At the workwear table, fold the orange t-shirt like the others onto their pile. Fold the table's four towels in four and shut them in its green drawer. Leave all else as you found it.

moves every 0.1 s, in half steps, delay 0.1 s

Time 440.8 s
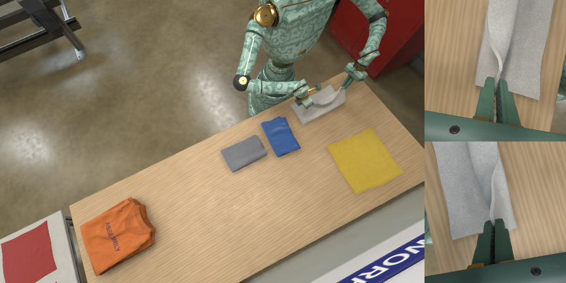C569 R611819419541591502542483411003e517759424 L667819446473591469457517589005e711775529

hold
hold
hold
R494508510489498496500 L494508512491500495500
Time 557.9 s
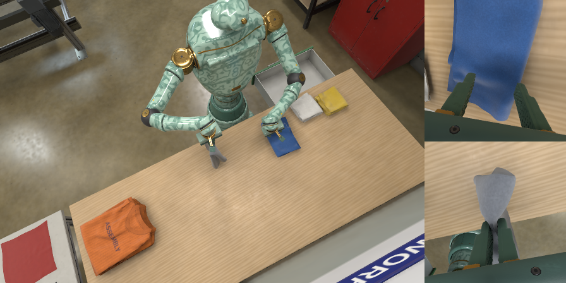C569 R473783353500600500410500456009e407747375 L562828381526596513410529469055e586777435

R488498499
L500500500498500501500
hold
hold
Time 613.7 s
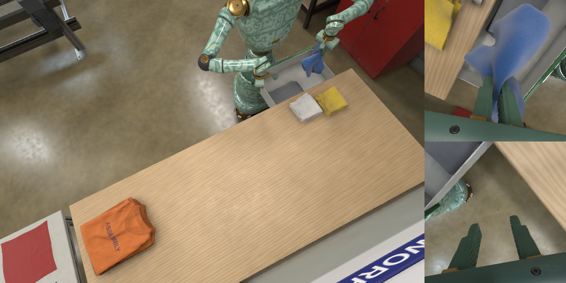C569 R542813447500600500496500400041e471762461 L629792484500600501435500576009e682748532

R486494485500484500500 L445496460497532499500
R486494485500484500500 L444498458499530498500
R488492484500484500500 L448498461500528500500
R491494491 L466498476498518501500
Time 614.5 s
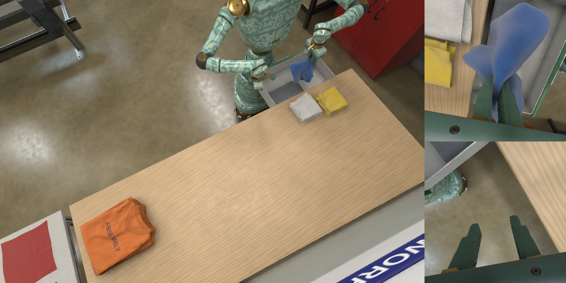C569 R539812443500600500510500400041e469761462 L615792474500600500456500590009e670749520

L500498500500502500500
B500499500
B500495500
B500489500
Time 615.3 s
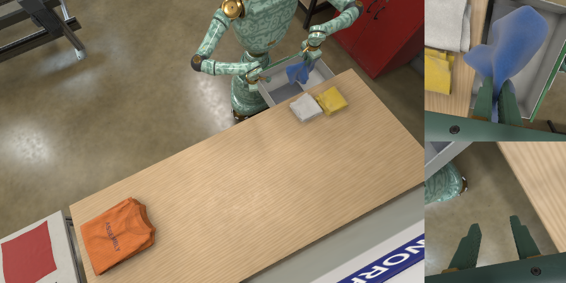C569 R529812439500600500510500400041e459761458 L606792470500600500456500590009e661749515

B499461499
B498456499
B498452500
B498449500
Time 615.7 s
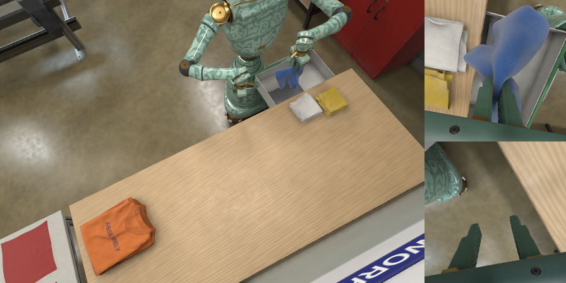C569 R511812431500600500509500400041e441761450 L588792462500600500457500590009e643749507

B498448499
B498446499
B498444499
B498445499
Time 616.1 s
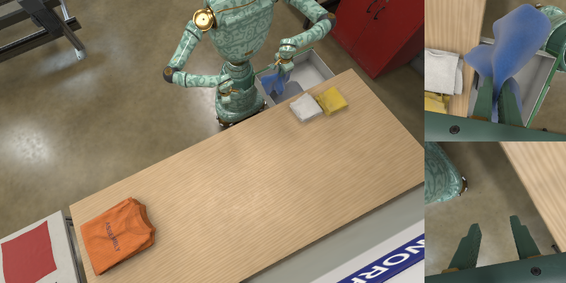C569 R490812421500600500509500400041e420761441 L566792452500600500457500590009e622749497

B498446499
B498448499
B499450500
B499453500
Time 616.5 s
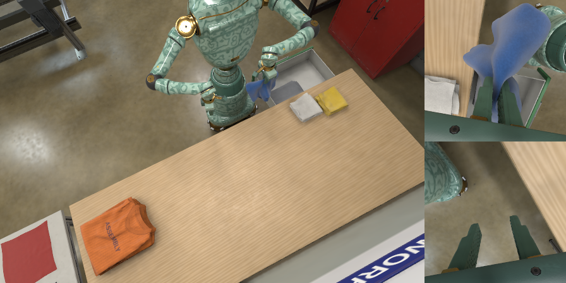C569 R468812412500600500509500400041e399761432 L545792442500600500457500590009e601749488

B498457499
B498462499
B499467500
B499472500
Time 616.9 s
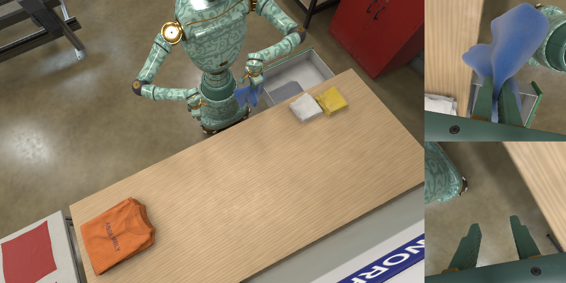C569 R452812405500600500509500400041e383761425 L529792436500600500457500590009e585749481

B499478500
B500484500
B500491500
hold
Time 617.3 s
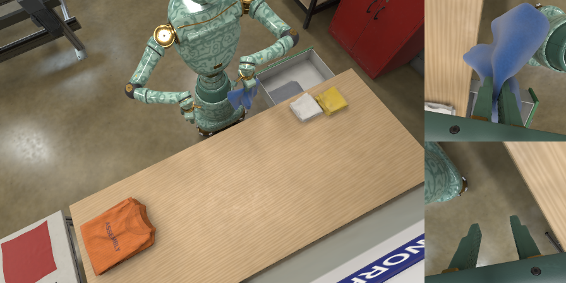C569 R446812402501600500509500400041e376761422 L523792432501600500457500590009e579749478

hold
hold
hold
hold
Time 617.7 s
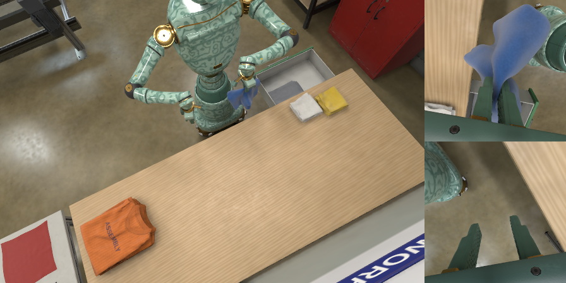C569 R446812402500600500509500400041e376761422 L523792432500600500457500590009e579749478

hold
hold
hold
hold
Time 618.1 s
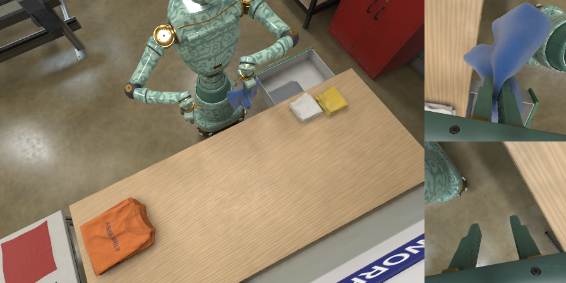C569 R446812402500600500509500400041e376761422 L523792433500600500457500590009e579749478

hold
hold
hold
hold
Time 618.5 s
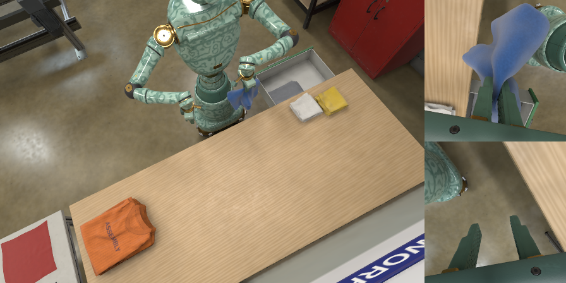C569 R446812402500600500509500400041e376761422 L523792433500600500457500590009e579749478

hold
hold
hold
hold
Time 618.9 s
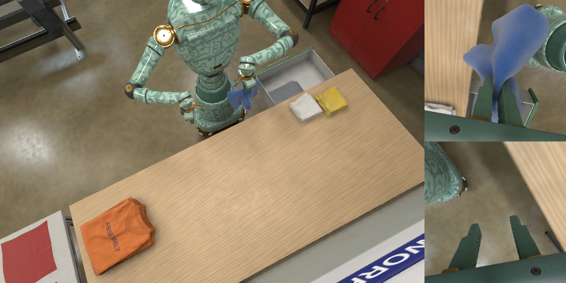C569 R446812402500600500509500400041e376761422 L523792433500600500457500590009e579749478

hold
hold
hold
hold
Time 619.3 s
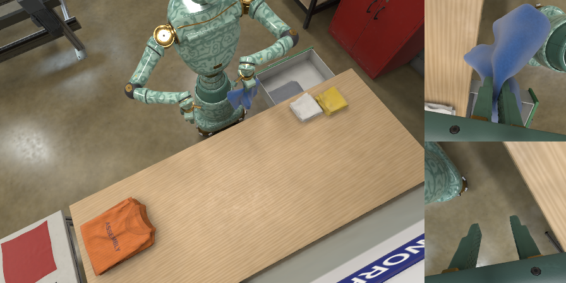C569 R446812402500600500509500400041e376761422 L523792433500600500457500590009e579749478

hold
hold
hold
hold
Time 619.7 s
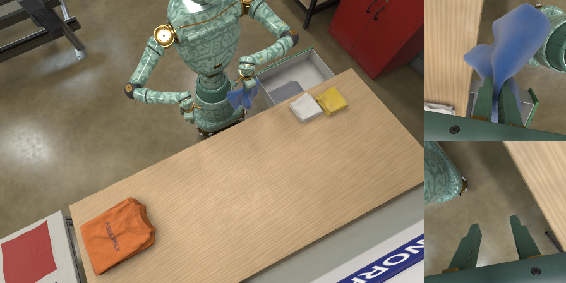C569 R446812402500600500509500400041e376761422 L523792433500600500457500590009e579749478

hold
hold
L499504503
L494528512
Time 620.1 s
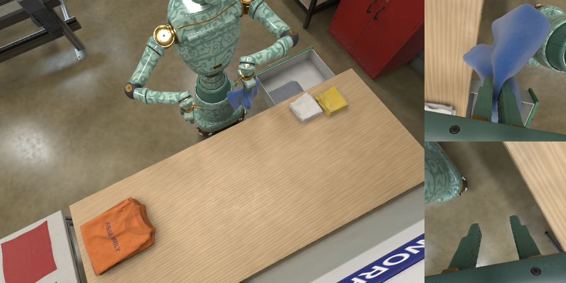C569 R446812402500600500509500400041e376761422 L523792433500600500457500590009e579749478

L489554523
L487566528500500500500
L487568528501500502500
L491572518504500503500e493562519
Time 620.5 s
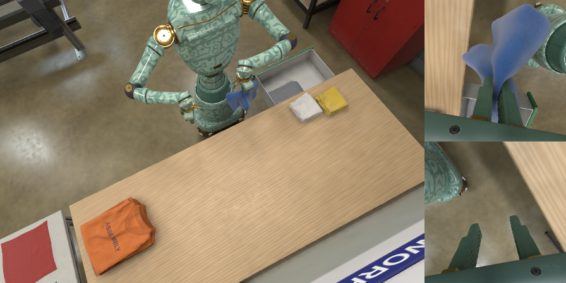C569 R446812402500600500509500400041e376761422 L520806438500600500457500590009e579759480

L496574506505500502500e486562518
L500574500506502504500e484558517
L500574500506502504500
L499574503506500504500
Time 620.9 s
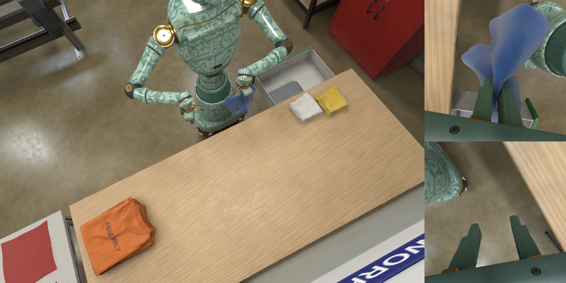C569 R446812402500600500509500400041e376761422 L520822438498600505457494590009e575772484

L499568503505500502500
L500542500
L500514500
L501500502501500502500
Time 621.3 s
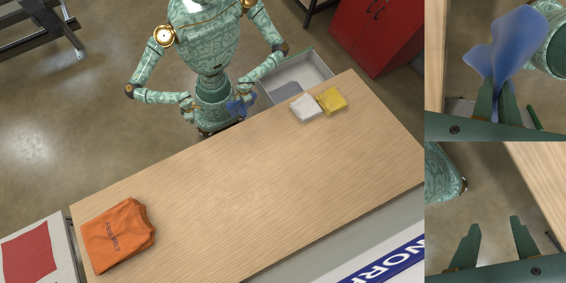C569 R446812402500600500509500400041e376761422 L520832438497600508457492590009e573777486

hold
hold
L498498501
hold
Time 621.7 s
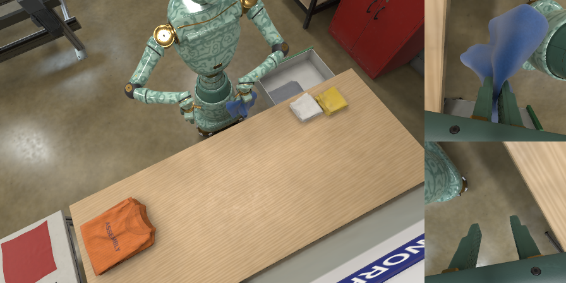C569 R446812402500600500509500400041e376761422 L520832438496600508457491590009e573777486

hold
B502500500
B506500500
B509500500
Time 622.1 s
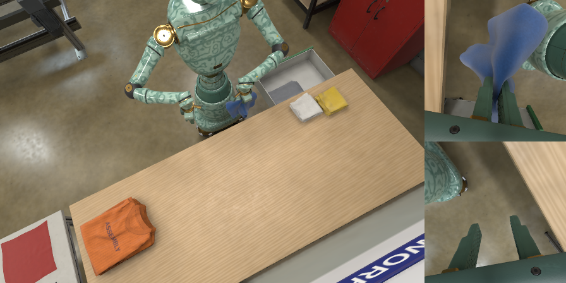C569 R446812402500600500509500400041e377761421 L520832438496600508457492590009e573777485

B512500500
B514500499
B517500499
B520500500
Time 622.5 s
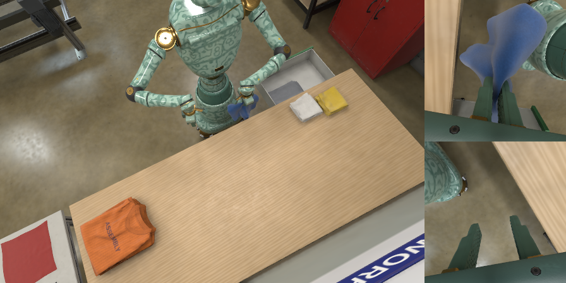C569 R449812396500600500509500400041e379761416 L523832432496600508457491590009e576777479

B522500500
B524500499
B525500499
B526500499
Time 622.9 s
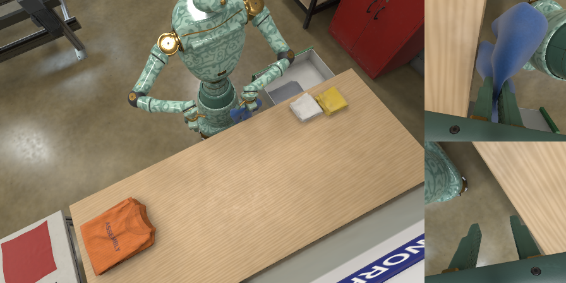C569 R453812387500600500508500400041e384761407 L527832423496600508457491590009e580777470

B528500499
B529500500
B529500500
B529500499
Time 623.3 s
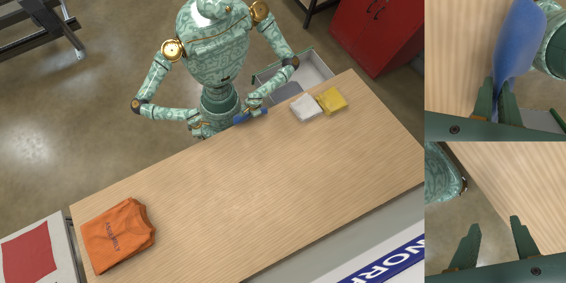C569 R458812376500600500508500400041e389761396 L533832411496600508457491590009e586777459

B528500499
B527499499
B527499499
B525500500
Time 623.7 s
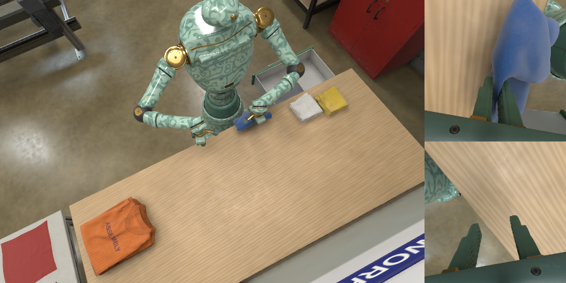C569 R463812365500600500508500400041e393761385 L537832400496600508457491590009e591777447

B523500500
B521500499
B519500499
B517500500
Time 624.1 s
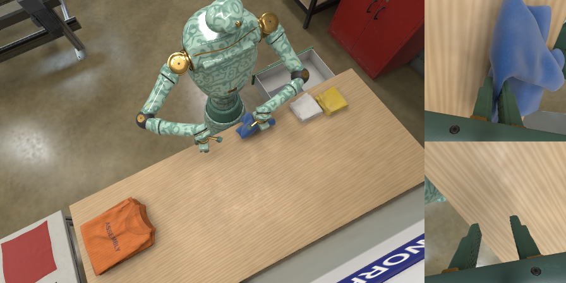C569 R467812356500600500508500400041e397761377 L541832392496600508457491590009e595777439

B514500500
B511500500
B508500500
B505500500
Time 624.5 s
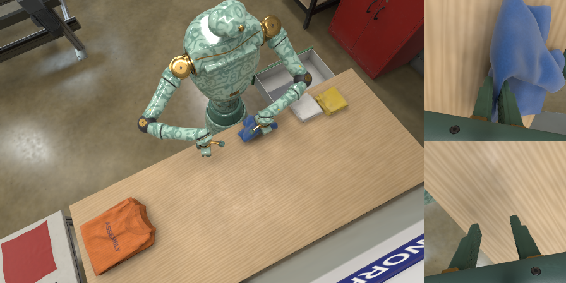C569 R469812352500600500508500400041e400761372 L543832387496600508457491590009e597777434

hold
hold
hold
hold
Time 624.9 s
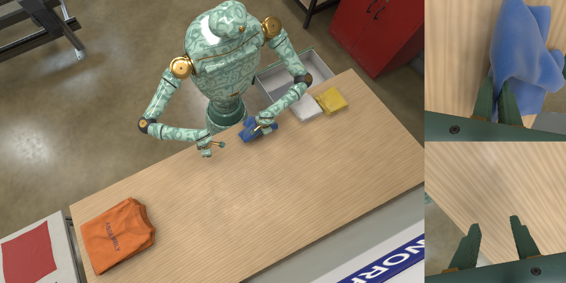C569 R469812351500600500508500400041e400761372 L544832387496600508457491590009e597777434

L507506483505500502500
L515512466512500506500
L516514459512500507500
L515512457510500506500
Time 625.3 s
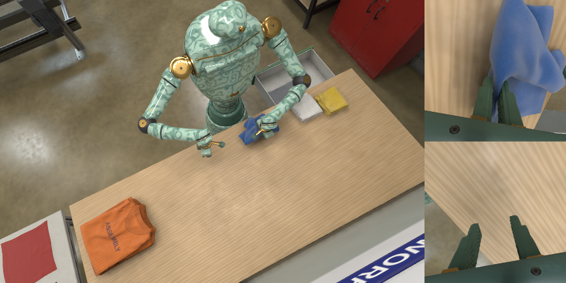C569 R469812351500600500508500400041e400761372 L546834381493599515458484589009e594777431

L516512459510500506500
L516512459512500506500
L515514462511500504500
L514516464509500505500
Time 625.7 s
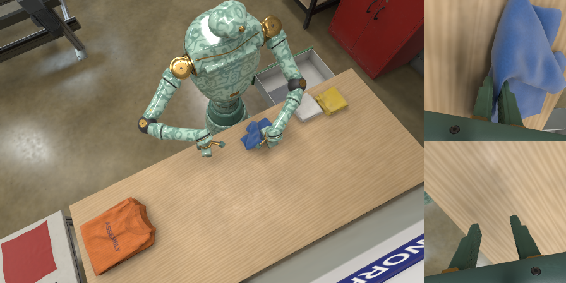C569 R469812351500600500508500400041e400761372 L549837372489597524458474587009e586776425

L512518465509500505500
L511516468509500505500
L508514471509500505500
L508512471508500503500
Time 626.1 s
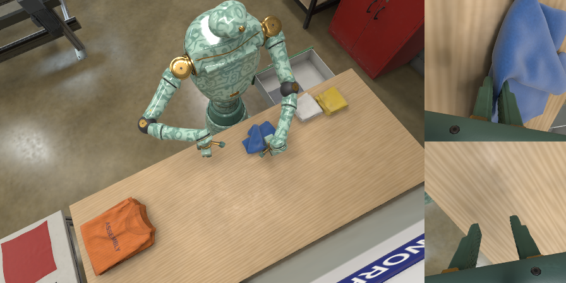C569 R469812351500600500508500400041e400761372 L552841365485594531460465585009e574773418

L507510479505500502500
L504504489503500501500
hold
hold
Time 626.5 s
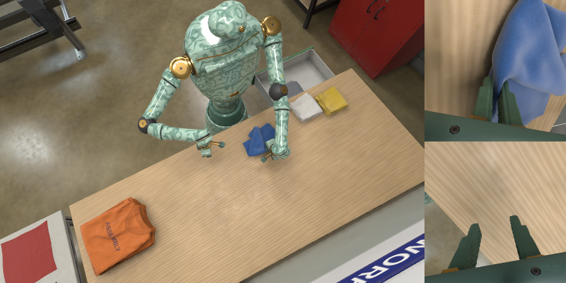C569 R469812351500600500508500400041e400761372 L553843363484593533460463584009e561767413

hold
L501500502500498500510
hold
L499498503
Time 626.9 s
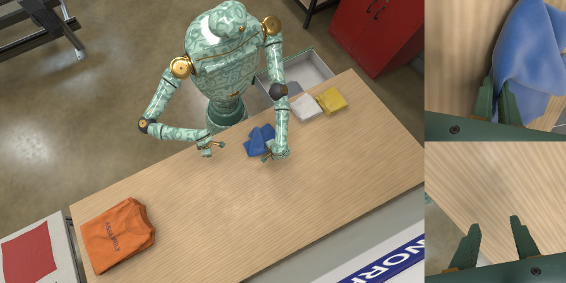C569 R469812351500600500508500400041e400761372 L553843362484593533459463584009e562768413

hold
hold
hold
L501498502500500500509
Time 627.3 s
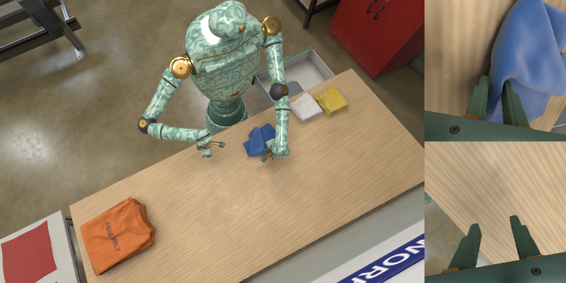C569 R469812351500600500508500400041e400761372 L553843363483593533459463583019e562768413

hold
L500498500
L504486494499500498500
L506470486494500496500
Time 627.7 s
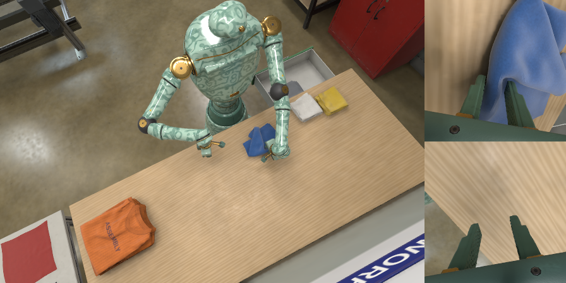C569 R469812351500600500508500400041e400761372 L553842362484593533459463584028e563768413

L509462482491502495500
L512462483492500497504
L514464498491500495500
L519468520488500494500
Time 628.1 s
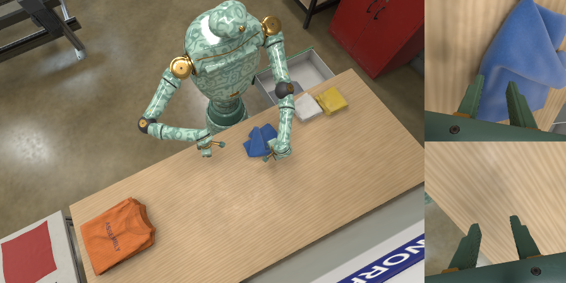C569 R469812351500600500508500400041e400761372 L555833359487596526458471586032e573768415

L524470535486500494500
L525468539486500494504
L523468538486500494500
L521470539487500495500
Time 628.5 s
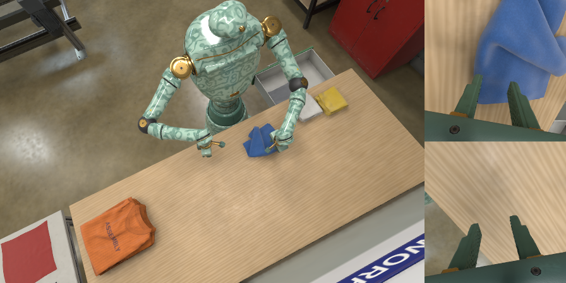C569 R469812351500600500508500400041e400761372 L561826366493599515457484589036e592771425

L523470538488500494500
L525468537488500493504
L524468535486500494500
L522468536486500494500
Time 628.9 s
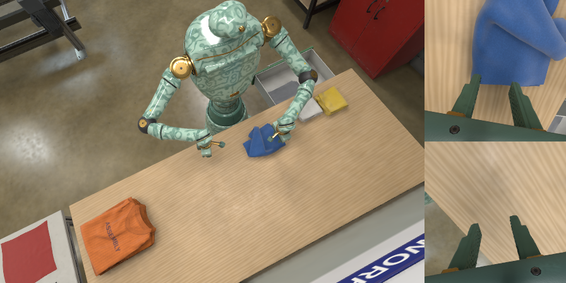C569 R469812351500600500508500400041e400761372 L566820374498600504456496590040e603769434

L516478528
L508490512499500498500
L501498502
hold
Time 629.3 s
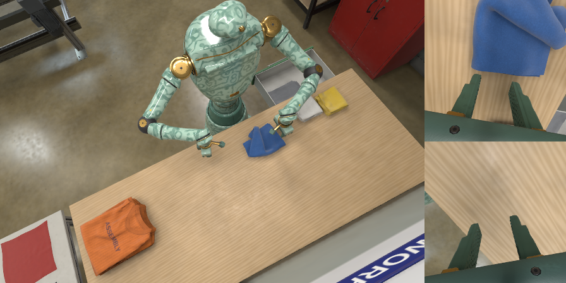C569 R469812351500600500508500400041e400761372 L568817377500600500456500590040e607768438

hold
R516504515495492498500
R537510531487480495497
R549514541484472494500
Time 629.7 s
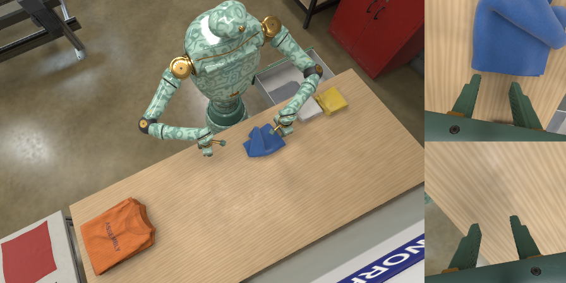C569 R473813354502600496515495401041e401763371 L568817377500600500456500590040e607768438

R550516543483472493500
R550516543481472493500
R550514545481470493500
R552514544481470493500
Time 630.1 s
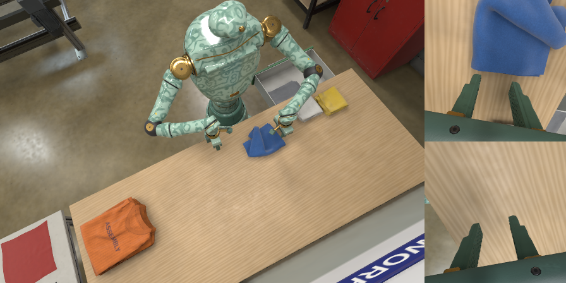C569 R484816364509598483535481408038e407770371 L568817377500600500456500590040e607768438

R552516544484472494497
R550514545484472494500
R550514545483472493500
R546516540484472490500
